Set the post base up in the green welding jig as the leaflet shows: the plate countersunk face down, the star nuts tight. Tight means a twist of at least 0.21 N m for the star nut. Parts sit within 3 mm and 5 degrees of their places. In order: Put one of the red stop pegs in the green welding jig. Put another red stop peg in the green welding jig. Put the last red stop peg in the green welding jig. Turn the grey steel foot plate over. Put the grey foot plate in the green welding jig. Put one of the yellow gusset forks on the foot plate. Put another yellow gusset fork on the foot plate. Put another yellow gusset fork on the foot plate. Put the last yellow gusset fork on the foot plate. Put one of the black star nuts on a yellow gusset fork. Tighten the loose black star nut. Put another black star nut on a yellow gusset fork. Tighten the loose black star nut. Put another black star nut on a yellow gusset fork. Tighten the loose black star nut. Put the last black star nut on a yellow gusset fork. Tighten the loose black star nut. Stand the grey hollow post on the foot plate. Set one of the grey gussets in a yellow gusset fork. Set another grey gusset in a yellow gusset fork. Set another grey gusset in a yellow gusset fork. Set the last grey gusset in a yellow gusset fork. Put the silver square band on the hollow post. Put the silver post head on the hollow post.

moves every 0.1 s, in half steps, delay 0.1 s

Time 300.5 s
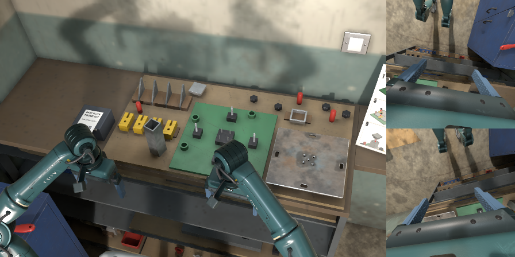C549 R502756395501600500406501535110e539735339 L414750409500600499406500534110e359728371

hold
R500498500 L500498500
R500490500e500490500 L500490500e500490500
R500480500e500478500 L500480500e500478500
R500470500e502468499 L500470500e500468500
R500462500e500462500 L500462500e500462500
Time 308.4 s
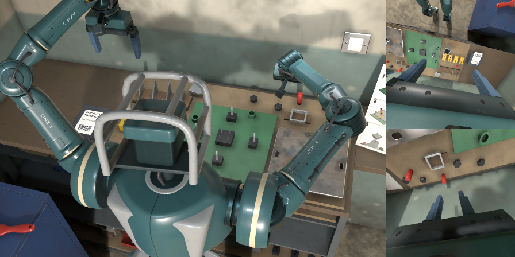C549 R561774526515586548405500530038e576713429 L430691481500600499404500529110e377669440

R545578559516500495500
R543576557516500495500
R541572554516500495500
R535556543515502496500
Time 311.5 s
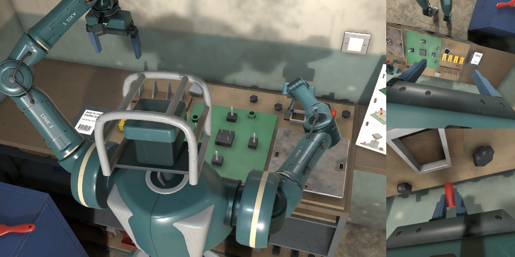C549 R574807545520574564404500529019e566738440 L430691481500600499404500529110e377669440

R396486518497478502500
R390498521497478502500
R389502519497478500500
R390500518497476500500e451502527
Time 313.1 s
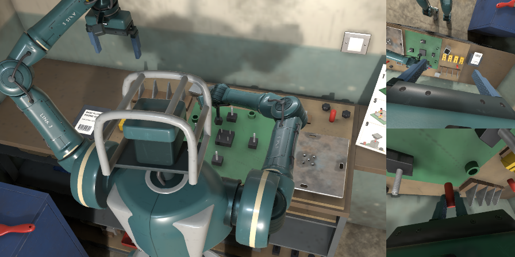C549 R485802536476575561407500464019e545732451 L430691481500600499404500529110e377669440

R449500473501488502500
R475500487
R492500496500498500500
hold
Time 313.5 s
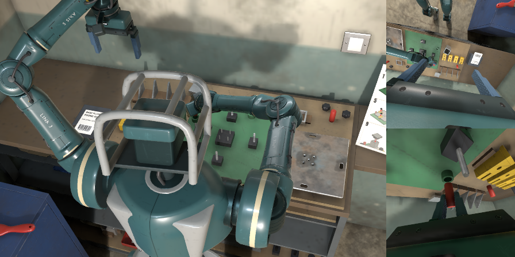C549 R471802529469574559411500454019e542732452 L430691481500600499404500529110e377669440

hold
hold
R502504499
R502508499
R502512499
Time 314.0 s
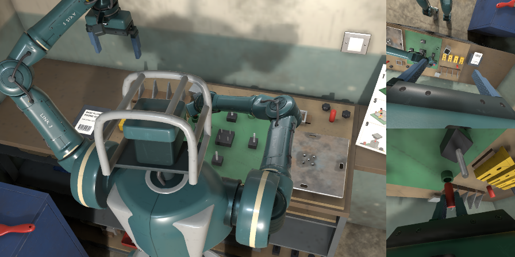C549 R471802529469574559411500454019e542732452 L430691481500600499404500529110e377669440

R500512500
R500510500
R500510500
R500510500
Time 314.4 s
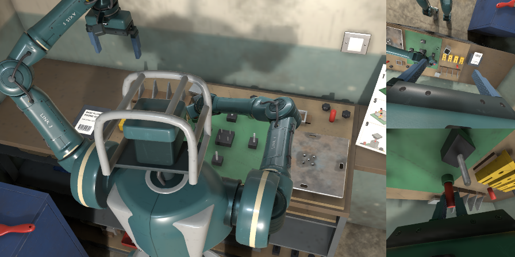C549 R471805529469574559411500454019e541733452 L430691481500600499404500529110e377669440

R500512500
R500514500
R501512502
R501510502
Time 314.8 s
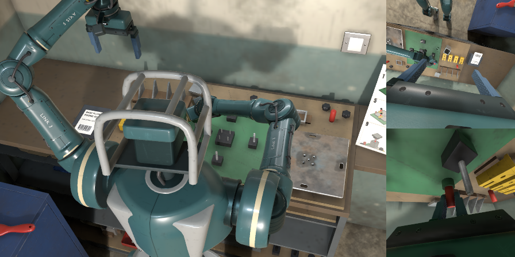C549 R471808529469574559411500454019e541735452 L430691481500600499404500529110e377669440

R500510500
R500510500
R500512500
R500514500
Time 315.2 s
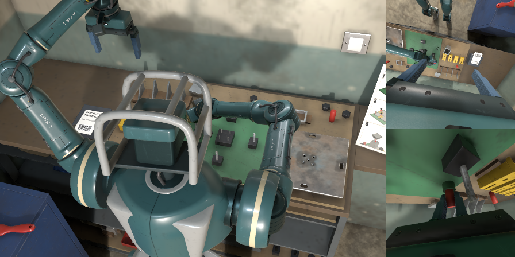C549 R471810529469574559411500454019e541736452 L430691481500600499404500529110e377669440

R501518502
R500502503500500500500
R500502500
hold
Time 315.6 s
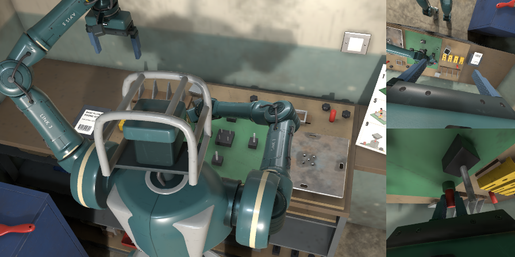C549 R471809529469574560411500454019e541737452 L430691481500600499404500529110e376669440

hold
hold
hold
R500500500
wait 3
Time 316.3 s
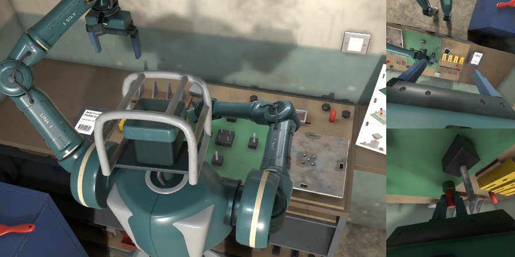C549 R471809529469574560411500454019e541737452 L430691481500600499404500529110e377669440

hold
R500500500500500500519
hold
hold
hold
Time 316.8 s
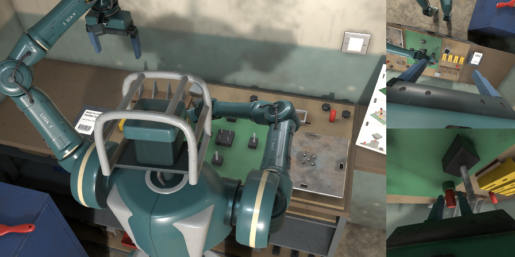C549 R471809529469574560411500454037e541737452 L430691481500600499404500529110e377669440

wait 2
R500490500
R500472500
R501448502
R503422500499500498500
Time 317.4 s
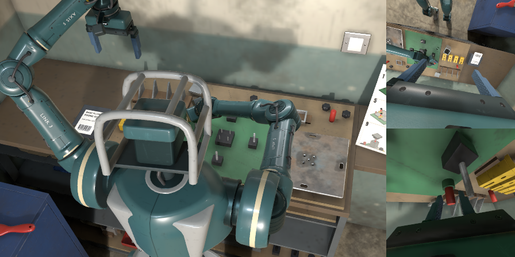C549 R471808529469574560411500454038e542735452 L430691481500600499404500529110e377669440

R520414500497506500500
R546420498494512502500
R576446495491520502500
R595478493488526501500
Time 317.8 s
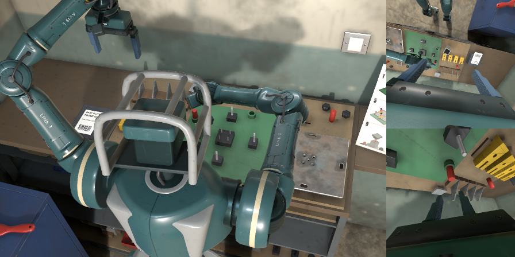C549 R476790529472575560409499458038e547724450 L430691481500600499404500529110e377669440

R605504493486530501500
R609514495486530501500
R608514493488530501500
R610514492488530501500
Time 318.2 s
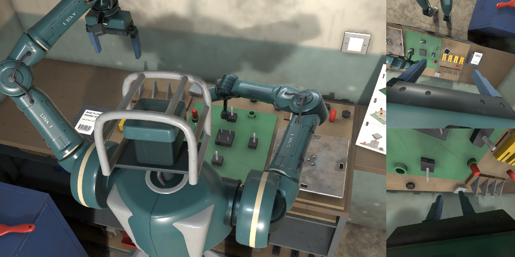C549 R495788527482580557403496475038e558721445 L430691481500600499404500529110e377669440

R610514492488530501500e539498475
R608516491487530500500e533498477
R607516492488530501500e532500476
R608514493490530500500e529504478
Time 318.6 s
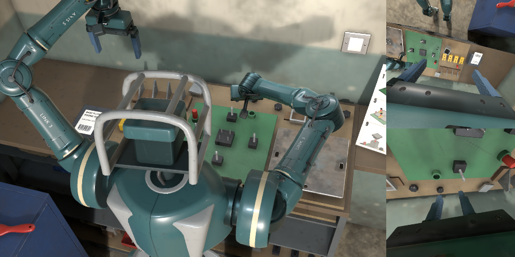C549 R522792526495585552400494501038e567720439 L430691481500600499404500529110e376669440

R610514492492530499500e529502475
R610514492494532499500
R610514492496532498500
R610514492498532497500
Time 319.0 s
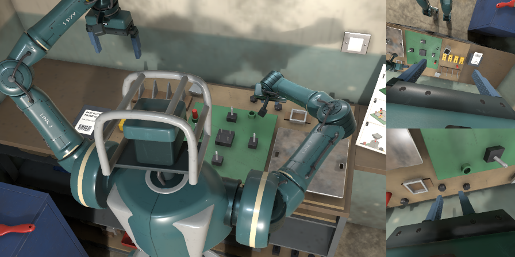C549 R545795524506588547403494524038e573721434 L430691481500600499404500530110e377669440

R610512492498532497500
R610512492498532497500
R608512493498532497500
R607514492499534496500
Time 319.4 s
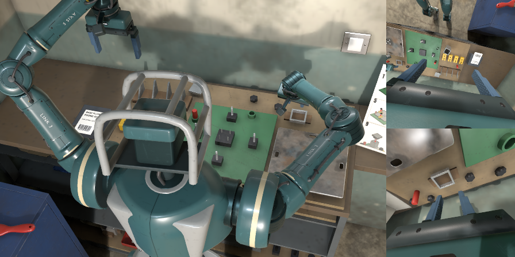C549 R569797522519589542411497546038e577724430 L430691481500600499404500529110e376669440

R607512492499532496500
R604510492498530497500
R590510492498526497500
R565508493499520496500
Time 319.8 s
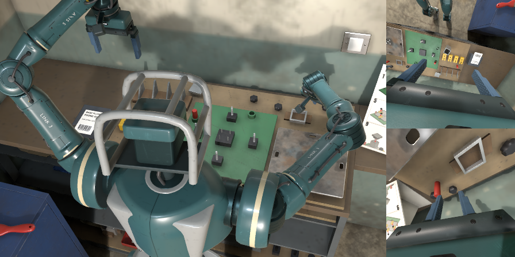C549 R589800521529589536423499564038e578727430 L430691481500600499404500529110e376669440

R538504497500512497500
R516500501
hold
R500500500500500500500
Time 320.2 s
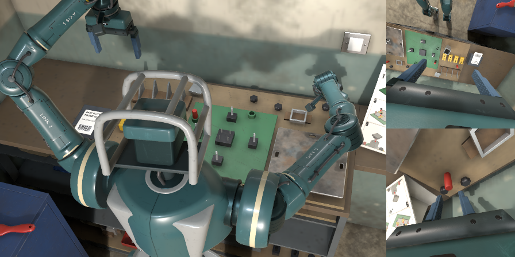C549 R602801520535588531432501573038e578730431 L430691481500600499404500529110e376669440

hold
R500508500
R499522498
R499538498
R500546497
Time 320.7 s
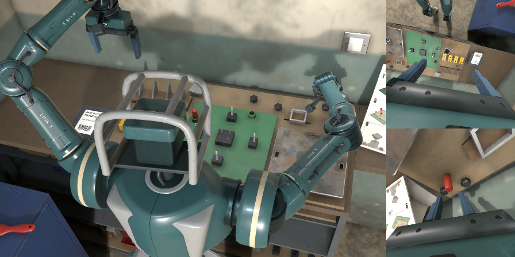C549 R602803519535588531432501573038e577731431 L430691481500600499404500529110e377669440

R500542500e490514507
R502534499e492512506
R500520500
hold
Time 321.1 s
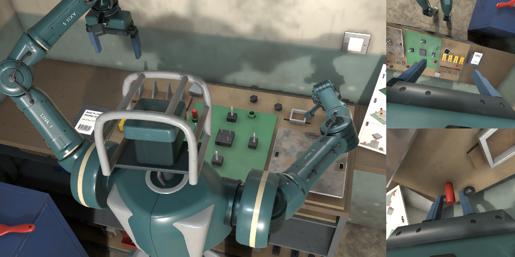C549 R602812519535588531432501573038e576735433 L430691481500600499404500529110e377669440

hold
R500500500
hold
R500500500500502500462
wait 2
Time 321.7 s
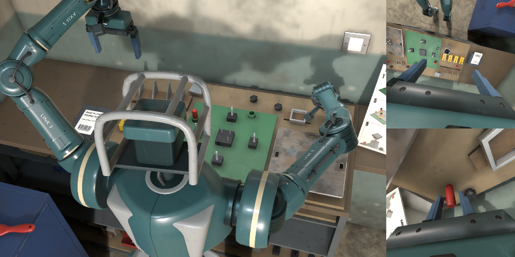C549 R602813519535588531432501573038e576735433 L430691481500600499404500529110e377669440

hold
hold
hold
R500490500
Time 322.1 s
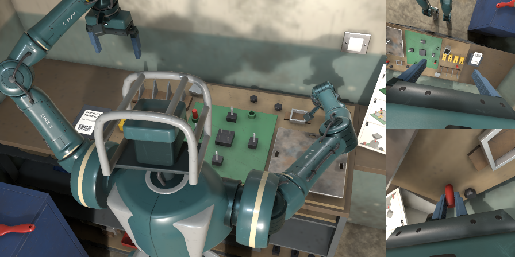C549 R602813519535588531433501574019e575735433 L430691481500600499404500529110e377669440

R498470501
R480452503500494500500
R445446507500488500500
R416458511498484501500
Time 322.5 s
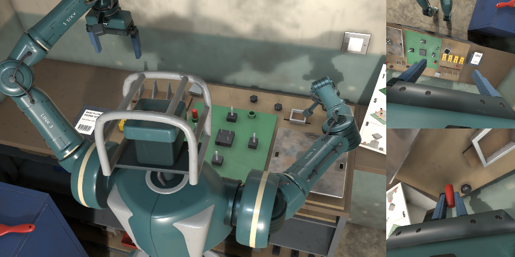C549 R600808519534588532431501573019e577732432 L430691481500600499404500529110e377669440

R397478513498480501500
R388496515498478501500
R386500516498476501500
R386500516498476501500
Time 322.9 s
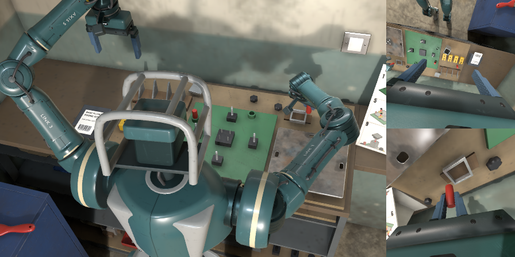C549 R576802523528589536420501561019e575726433 L430691481500600499404500529110e377669440

R388500515500478500500
R388500515500478500500e463488528
R388500515501476502500
R390500513501478502500
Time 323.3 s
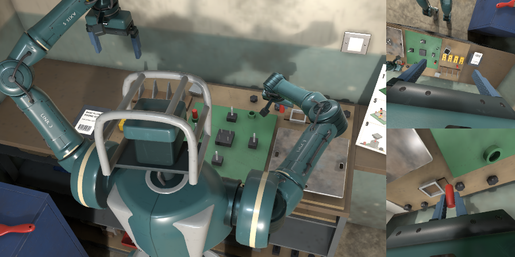C549 R552802526522589540411501546019e568725439 L430691481500600499404500530110e377669440

R392502514500478500500
R406500511502480499500
R430500508502486499500
R456500505500492500500
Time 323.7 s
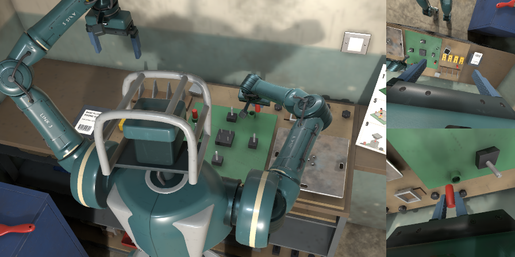C549 R532802528516589543406501533019e559725444 L430691481500600499404500529110e376669440

R482500503
hold
hold
hold
R502502499503500500500
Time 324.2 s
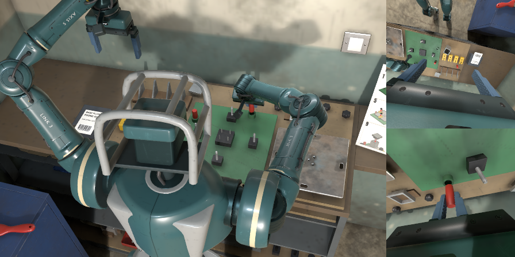C549 R527803529514589544405501530019e557725446 L430691481500600499404500529110e376669440

R502508499
R502512499
R502512499
R500510500
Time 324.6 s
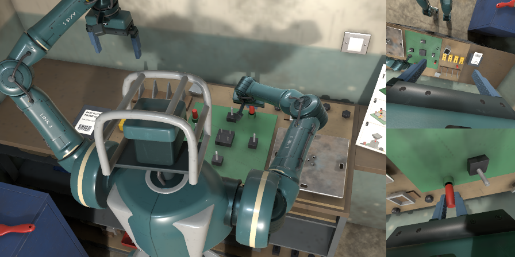C549 R527805529514588545405500530019e557726446 L430691481500600499404500529110e376669440

R500510500
R500510500
R500510500
R501514502
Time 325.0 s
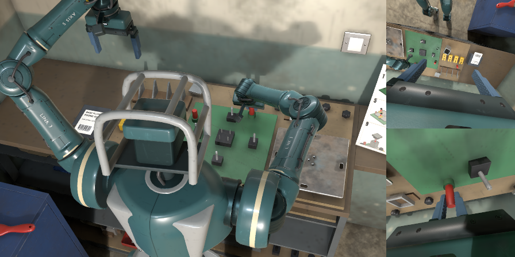C549 R527806529514588545405500530019e557727446 L430691481500600499404500529110e376669440

R501512502
R501510502
R501510502
R501512502
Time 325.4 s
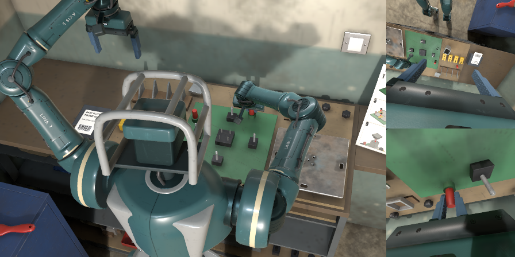C549 R527809529514588544405500530019e556729447 L430691481500600499404500529110e376669440

R501512502
R503514500
R503516500
R501502502
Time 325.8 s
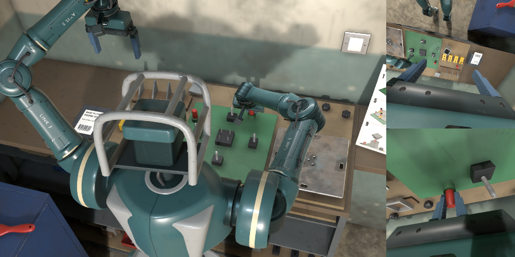C549 R527810529514588545405500530019e556730447 L430691480500600499404500529110e376669440

hold
hold
hold
hold
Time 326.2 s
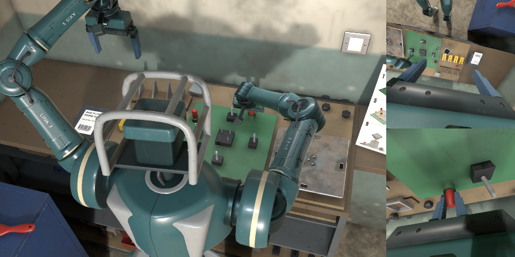C549 R527810529514588545405500530019e556730447 L430691481500600499404500529110e376669440

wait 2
L498500501
L494500502502498499500
L488500504502496499500
L479498506503492498500e486502485
L470498507505490496500e480502477
